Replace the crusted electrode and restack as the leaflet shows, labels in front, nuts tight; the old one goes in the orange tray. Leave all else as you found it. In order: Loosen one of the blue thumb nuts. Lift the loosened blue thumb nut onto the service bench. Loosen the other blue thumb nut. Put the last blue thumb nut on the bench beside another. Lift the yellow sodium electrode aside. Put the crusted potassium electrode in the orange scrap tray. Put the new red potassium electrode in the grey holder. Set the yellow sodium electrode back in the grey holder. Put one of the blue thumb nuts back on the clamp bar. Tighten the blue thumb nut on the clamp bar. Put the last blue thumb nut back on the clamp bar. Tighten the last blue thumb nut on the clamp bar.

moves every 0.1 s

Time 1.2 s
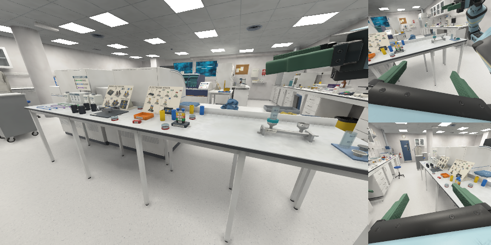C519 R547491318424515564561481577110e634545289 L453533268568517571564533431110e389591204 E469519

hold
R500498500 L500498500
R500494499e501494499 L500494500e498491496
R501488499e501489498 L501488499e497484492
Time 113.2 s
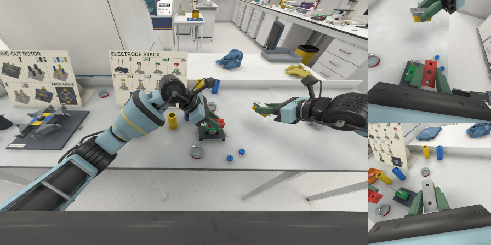C549 R579580343459557571587500550029e645543241 L534586327573568500499501400029e434585292 E500549

hold
L502500506
L504500513
L506500520499501499500
L507501524
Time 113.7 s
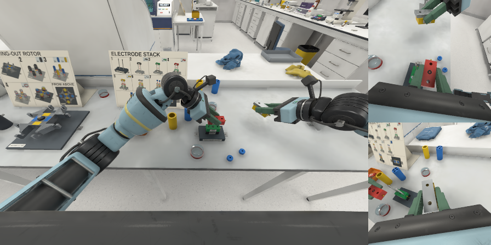C549 R579580343459557571587500549029e645543241 L535586332574568499498500400029e437582293 E500549

L507502524
L506504522500499499500
L503507513
L500508505
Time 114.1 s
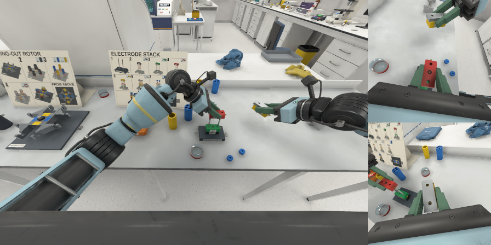C549 R579580343459557571587500549029e645543241 L538588340574567498498499400029e441579295 E500549

L500507500
L500506500
hold
hold
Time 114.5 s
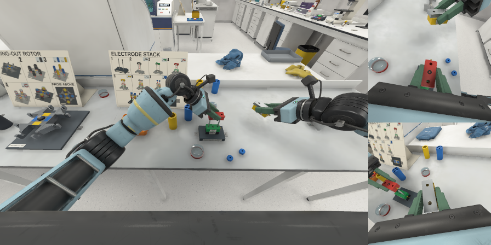C549 R579580343459557571587500550029e645543241 L538591341574567498498500400029e441581294 E500549

hold
L500507500
L500515500
L500521500
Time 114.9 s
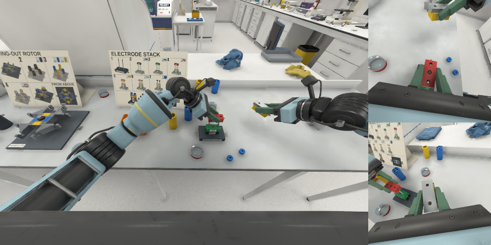C549 R579580343459557571587500550029e645543241 L538594341575566498498500400029e441582294 E500549

L500523500
L499531500e502515491
L501532500
L500512501
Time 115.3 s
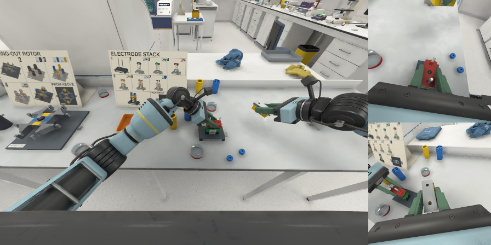C549 R578581343459557571587500550029e645543240 L537604340574567498498499400029e441587291 E500549

L499509500
L500505500
hold
hold
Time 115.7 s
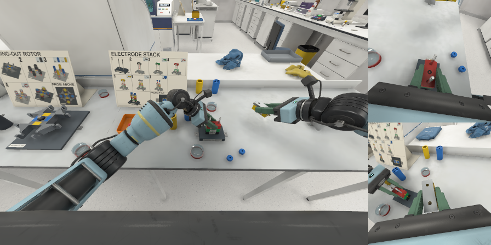C549 R579581343459557571587500550029e645543241 L537606340575567498498500400029e441588290 E500549

hold
L500501500500500500519
hold
hold
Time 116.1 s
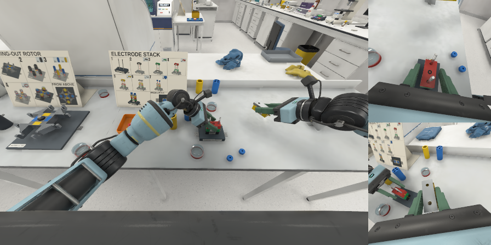C549 R579581343459557571587500550029e645543241 L537606341575567498498500400048e441588290 E500549

hold
R499500500 L500498500
R495500498500497500500 L496492500
R489500496500493500500 L492484500
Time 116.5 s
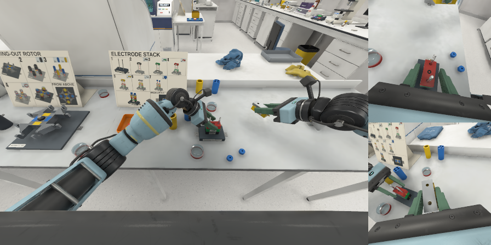C549 R577581342457557570585500552029e645543241 L536604340574567498498500400048e440587291 E500549

R483500495500489500500 L486472500
R479501493500486500500 L480463500
R477502491500484500500e498497508 L473461500500498500500
R476503491500483500500 L466465498500495500500
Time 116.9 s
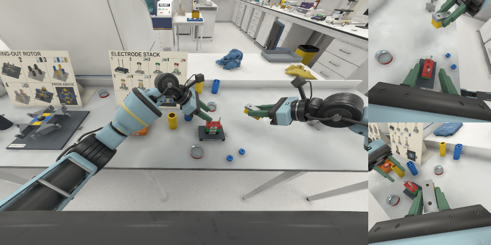C549 R568581339443557559572500569029e644543244 L526588341575567501501500400048e434583293 E500549

R475502491500483500500 L457478496500491499500
R474502490500482500500 L451491496500487498500
R474502490500482500500 L447497495500485497500
R475502489500482500500 L447497495500485497500e456514475
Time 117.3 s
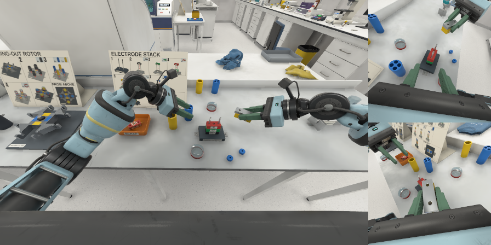C549 R556582335429557541551500586029e642544250 L505583339575564516521500402048e415586288 E500549

R475502489500483500500 L448498495500485498500e459512473
R475501489500483500500 L448498495500484498500
R476502490500482500500 L448497495501484498500
R476502489500482500500 L447498495501485498500
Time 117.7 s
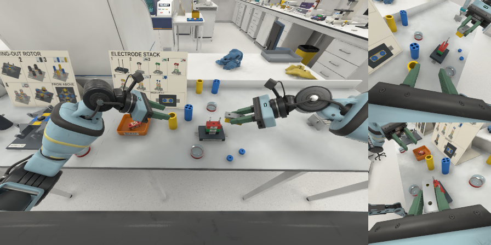C549 R546583330421557521526500597029e638546258 L482582337571561535544500410048e397590275 E500549

R478502490500483500500e489503519 L447498495501485498500
R480502491500485500500e488502519 L447497495501485498500
R484501492500488500500e490503515 L449497495501486498500
R488501494500491500500e492502512 L452498496501487499500
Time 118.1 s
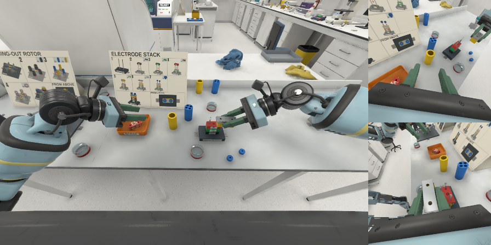C549 R538584326418557505505500600029e634548266 L459581335564558551562500422048e380588259 E500549

R494500497500495500500 L462498497501489499500
L473499497501492499500
L486499498501496500500
R500500500
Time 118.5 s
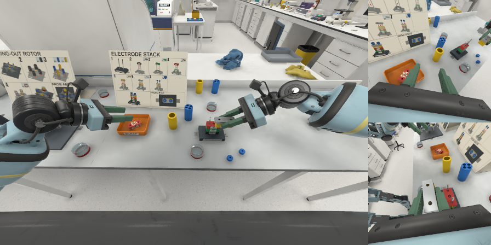C549 R537584326418557502503500600029e632548267 L449580334559557557570500428048e373585250 E500549

L499500501
hold
L500500500
R500500500
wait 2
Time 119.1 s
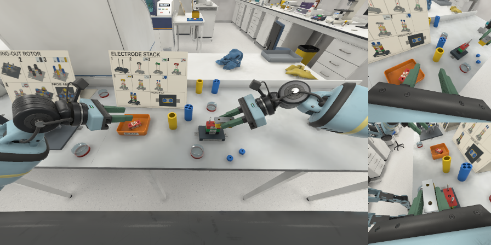C549 R537584326418557502503500600029e632548267 L449580334559557557570500428048e373585250 E500549

R498500506
R497501513
R495501520499500500500
R494502525
